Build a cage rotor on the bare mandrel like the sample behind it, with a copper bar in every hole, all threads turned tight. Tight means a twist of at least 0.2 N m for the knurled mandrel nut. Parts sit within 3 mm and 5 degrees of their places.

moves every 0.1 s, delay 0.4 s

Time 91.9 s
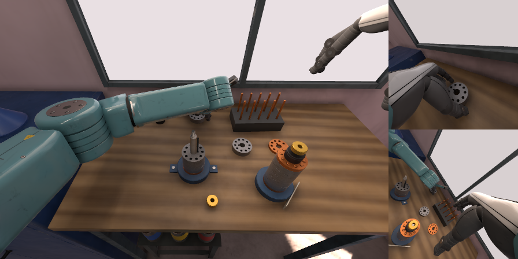C547 R563535310500600500459500591096t515488623i521606624m504606625e626530263 L503598364521591535586500449048t515496624i515410625m507456574e450553301 E501546

L500501500
Lt500496500i500505500
Lt500496500i500505500
Lt500496500i500505500
Lt500496500i500505500
Lt500496500i500501500
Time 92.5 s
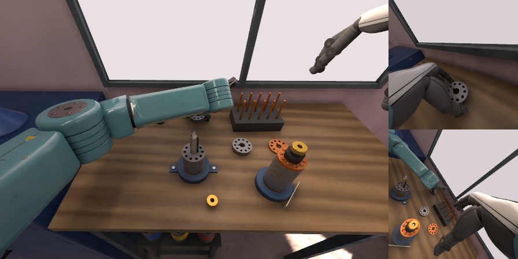C547 R563535310500600500459500591096t515488623i521606624m504606625e626530263 L503599364521591535586500449042t515493624i515415625m507456574e450553301 E501546

Lt500496500i500499500
Lt500497500i500504500
Lt501491499i501512499m500500498
Lt501485498i502520497m500500497
Lt501483498i502519497m500500497
L500498500t501481498i502520497m500500497
L500495500m500500497
L500489498500503500500m500500497
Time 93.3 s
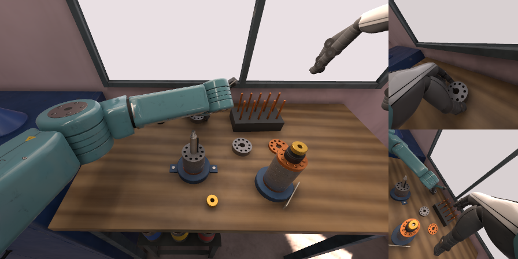C547 R563535310500600500459500591096t515488623i521606624m504606625e626530263 L503599364521591535586500449034t515488624i515421625m507456572e450553301 E501546

L499482494500509500500t502480497m500500497
L498477489500517500500e470487504
L497474482500526500500m500500497e458485503
L497473477500533500500e451486500
L497473475500537500500m500500497e450487496
L498473476499538500500e453487493
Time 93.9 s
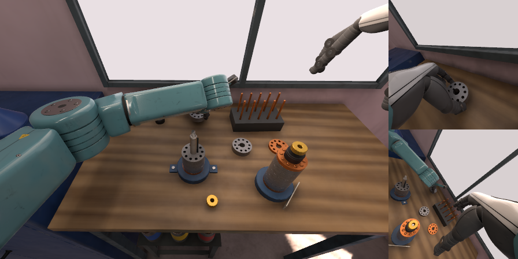C547 R563535310500600500459500591096t515488623i521606624m504606625e626530263 L503594362524591533581500441034t515488624i515421625m507456567e443550302 E501546

L498473476499538500500e456488490
L498473475499538500500m500499499e461489489
L498473475500538500500e467490489
L499473476500539499500e473490489
L500472476499539499500
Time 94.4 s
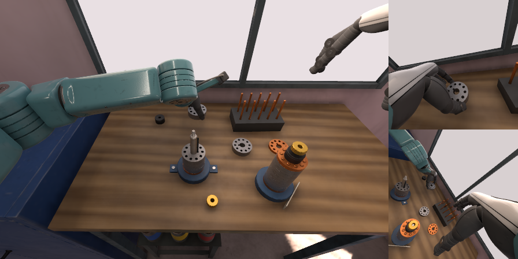C547 R563535310500600500459500591096t515488623i521606624m504606625e626530263 L502580349538592513531500405034t515488624i515421625m507456564e419543299 E501546

L500472476499538499500
L500472476499538500500
L501472476500538500500
L501472475500539499500
L501474475499539499500
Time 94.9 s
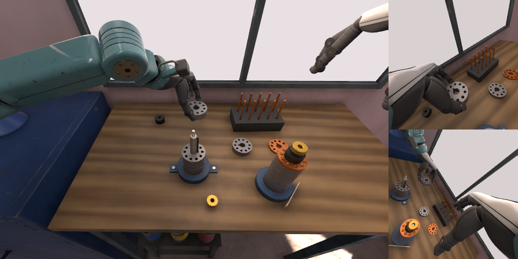C546 R563535310500600500459500591096t515488623i521606624m504606625e626530263 L501565333536592482456500410035t515488624i515421625m507455563e406539294 E501546

L502475476499538500500
L502480477499538500500
L502487480499538500500
L502499485499538500500
L503511490500536500500
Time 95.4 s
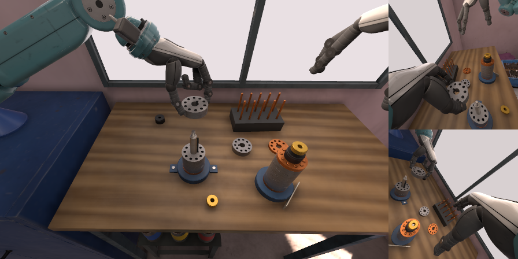C547 R563535310500600500459500591096t515488623i521606624m504606625e626530263 L501553321519592465411500454035t515488624i515421625m507455563e413537297 E501546

L502518494500531500500e531504506
L501520497500524501500e523502503
L501517499500516501500e514499501
L501511500500508500500e506497501
L500505500500503500500e501497500
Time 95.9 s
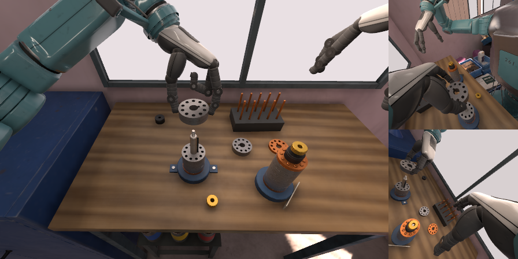C547 R563535310500600500459500591096t515488623i521606624m504606625e626530263 L501552312492591460402500520035t515488624i515421625m507455563e430538302 E501546

L500501500
hold
hold
hold
hold
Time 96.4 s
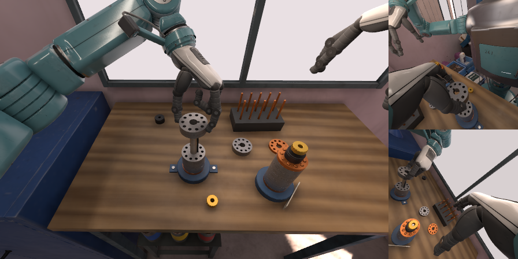C547 R563535310500600500459500591096t515488623i521606624m504606625e626530263 L501558312484591462408500540035t515488624i515421625m507455563e434537302 E501546

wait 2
L500501500
L500503500
L500506500t503481497
L500509500
L500511500
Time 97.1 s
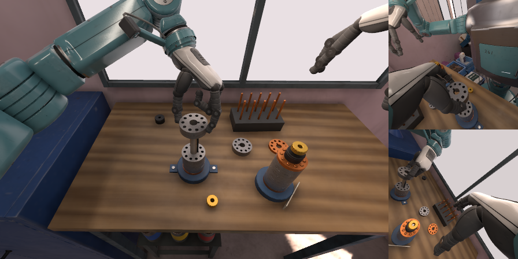C547 R563535310500600500459500591096t515488623i521606624m504606625e626530263 L501558312484591462408500539035t515488624i515421625m507455563e434538302 E501546

L500512500
L500511500
L500511500
L500513500
L500517500
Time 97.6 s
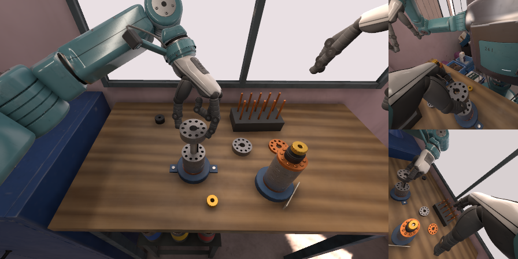C547 R563535310500600500459500591096t515488623i521606624m504606625e626530263 L501564312484591462408500540035t516488624i515421625m507455563e433541302 E501546

L500519500
L500520500
L500517500
L500512500
L500507500e498500500
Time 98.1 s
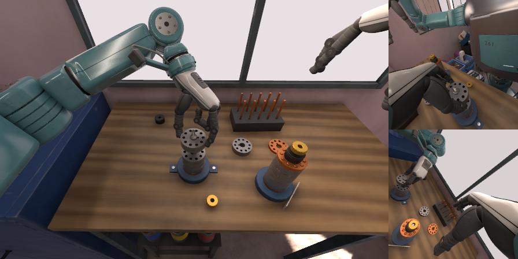C547 R563535310500600500459500591096t515488623i521606624m504606625e626530263 L501572312484591462408500539035t516488624i515421625m507455563e432546302 E501546

L500504500
hold
hold
hold
Lt500481497
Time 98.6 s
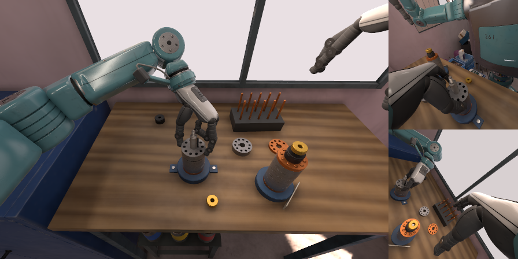C547 R563535310500600500459500591096t515488623i521606624m504606625e626530263 L501578312484591462408500539035t516488624i515421625m507455563e431548301 E501546

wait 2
L500500500t501490499i501510499
L500501500t501500500i500501500
Lt501501500i500499500
Lt501501500i500498500
Lt501502500i500498500
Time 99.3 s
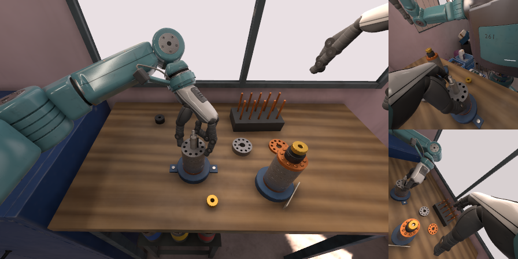C547 R563535310500600500459500591096t515488623i521606624m504606625e626530263 L501578312484591462408500539036t516489624i515420626m507455563e431548301 E501546

Lt500502500i500497500
Lt500508500i500492500m500501504
Lt499506500m500502507
Lm500502508
L500499500m500500506
L500497500m500499504
L501493502m500499503
L504485508
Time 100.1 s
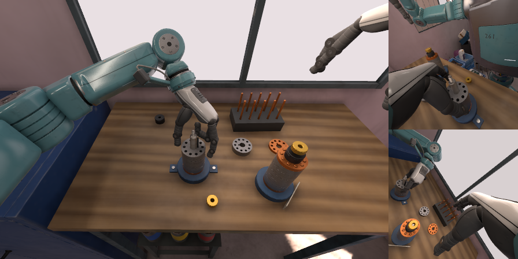C547 R563535310500600500459500591096t515488623i521606624m504606625e626530263 L501578312484591462408500539047t516496624i515411626m507457569e431548301 E501546

L509479516t500499500
L519481526502498499500
L531488533503495499500
L542504529505492498500e547482497
L550519520507488498500e538488495
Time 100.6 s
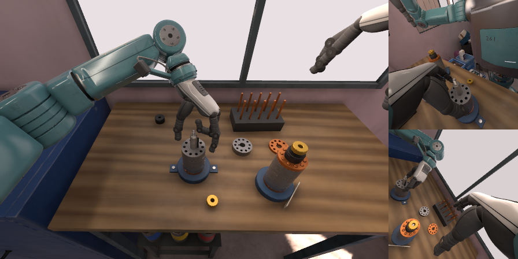C546 R563535310500600500459500591096t515488623i521606624m504606625e626530263 L503572317484591463408500539048t515497624i515411626m507456574e436544302 E501546

L550529513509487498500e527499494
L546532507509487498500
L537530504507489498500
L527525502505492498500
L516517501504496499500
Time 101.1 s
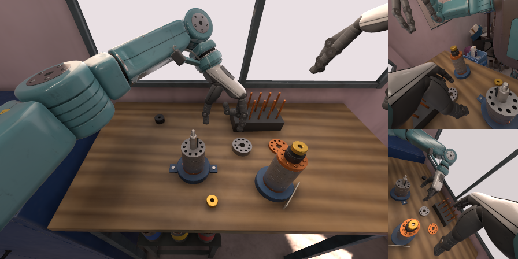C546 R563535310500600500459500591096t515488623i521606624m504606625e626530263 L524577328492595469403500524048t515496624i515411625m507456574e458538301 E501546

L507510501502498500500
hold
hold
hold
hold
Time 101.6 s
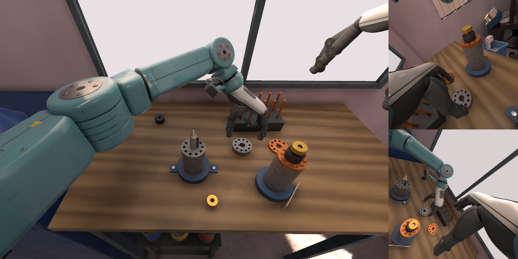C547 R563535310500600500459500591096t515488623i521606624m504606625e626530263 L537588329497597476401500513048t515496624i515411625m507456574e463543299 E501546

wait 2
L500503500
L500507500
L500513500
L500518500
L500519500
L500517500
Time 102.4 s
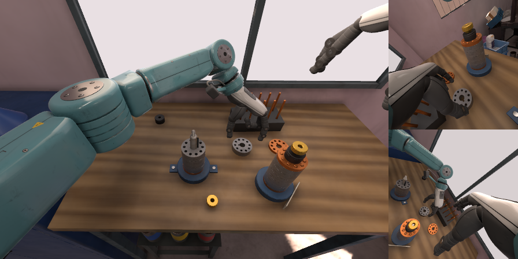C546 R563535310500600500459500591096t515488623i521606624m504606625e626530263 L537589330497597476401500512048t515496624i515411625m507456574e463543299 E501546

L500512500
L500507500
L500504500
hold
hold
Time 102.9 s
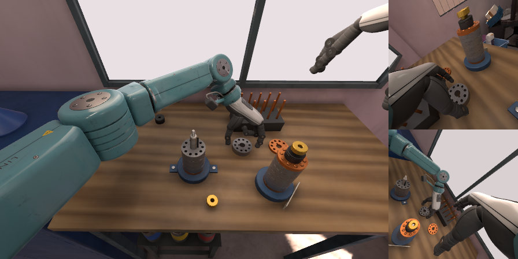C547 R563535310500600500459500591096t515488623i521606624m504606625e626530263 L537597330497597476401500512048t515496624i515411625m507456574e464548298 E501546

hold
Lt500495500i500505500
hold
Lt500495500
Lt500496500i500505500
Lt500496500i500505500
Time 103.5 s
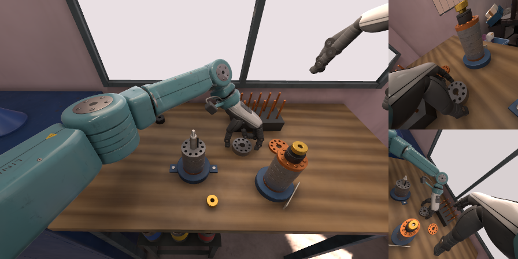C547 R563535310500600500459500591096t515488623i521606624m504606625e626530263 L537599329497597476401500512047t515495624i515411626m507456574e464549298 E501546

Lt500496500i500505500
Lt500496500i500505500
Lt500498500i500503500
Lt500491499i500510499m500500498
Lt501484498i501517497m500500497
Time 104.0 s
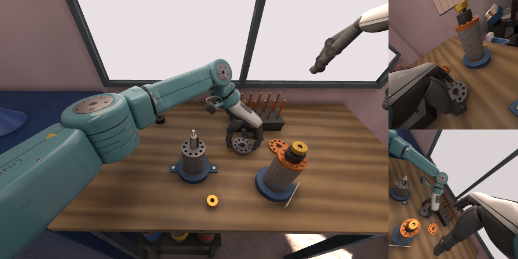C547 R563535310500600500459500591096t515488623i521606624m504606625e626530263 L537599330497597476401500512036t515489624i515419626m507456574e464549298 E501546

L500498500500499499500t501482498i502518497
L500496500t501480498i502520497m500500497
L500489500500496500500t501480497m500500497
L500480500500491500500m500500497e483487507
L499472500500484500500m500500497
L499464500500477500500
L499459500500470500500m500500497
L499456499500466499500
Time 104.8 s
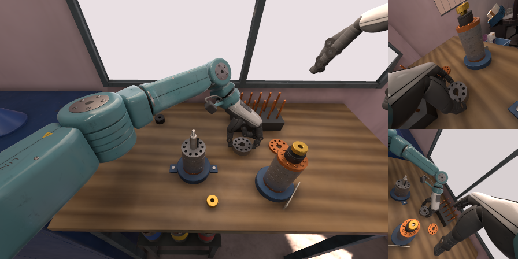C547 R563535310500600500459500591096t515488623i521606624m504606625e626530263 L537596329498597476400500508034t515487624i515421625m507456569e459547300 E501546

L498456498499464499500m500500497e475451498
L499456498499463499500e484445492
L499457498499463500500e494444487
L499457498499463500500m500499499e502447483
L497459498499463500500e508451480
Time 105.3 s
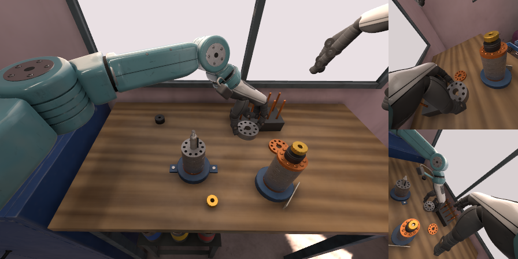C547 R563535310500600500459500591096t515488623i521606624m504606625e626530263 L537576330510597479409501459034t515487624i515421625m507456565e443528302 E501546

L495461497500462499500e511454477
L491468494500462499500e512460476
L485474490500463500500e511465476
L477482487499463500500e508470477
L471489484499463500500e506474478
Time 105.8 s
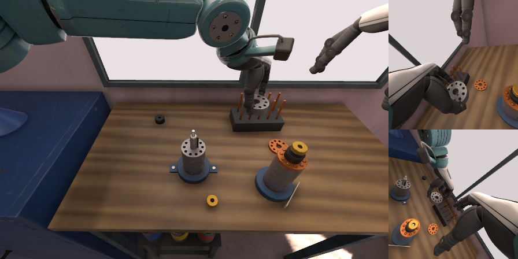C547 R563535310500600500459500591096t515488623i521606624m504606625e626530263 L536554329521597489454500411034t515487624i515421625m507455563e444501293 E501546

L467495482500463500500e504480481
L464498481500463500500e502489489
L463500480499463500500e502492492
L463501480499463500500
L466504481499463500500
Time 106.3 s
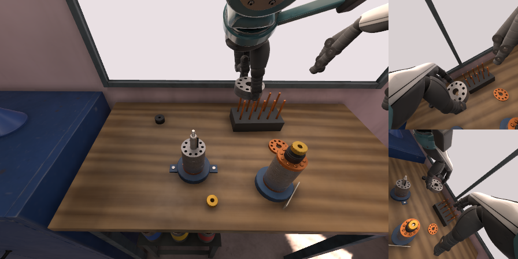C547 R563535310500600500459500591096t515488623i521606624m504606625e626530263 L525544323524597506521500402034t515487624i515421625m507455563e447486281 E501546

L470508483499462500500e510501499
L477515487498463501500e512515513
L486523492498466501500e514527524
L493526495499472500500e518519515
L498524497499479500500e524497491
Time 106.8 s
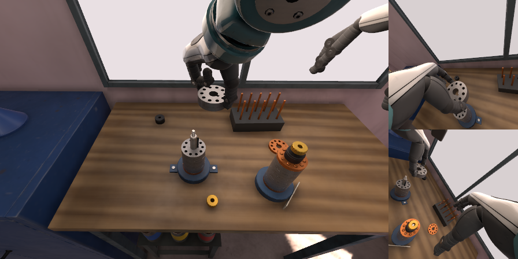C546 R563535310500600500459500591096t515488623i521606624m504606625e626530263 L506545314516597520578500437034t515487624i515421625m507455563e449482277 E501546

L500517498500486500500e525487480
L501510500500492500500e516491485
L500505501e507497494
hold
hold
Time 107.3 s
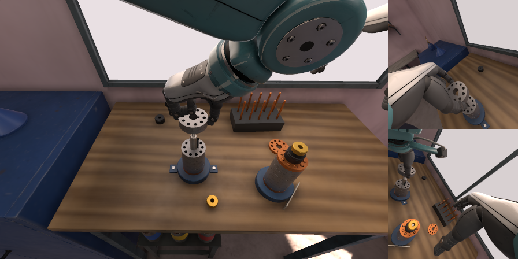C547 R563535310500600500459500591096t515488623i521606624m504606625e626530263 L500556311504597524599500484034t515487624i515421625m507455563e459486279 E501546

L500499499500500500500
hold
L500499500
hold
hold
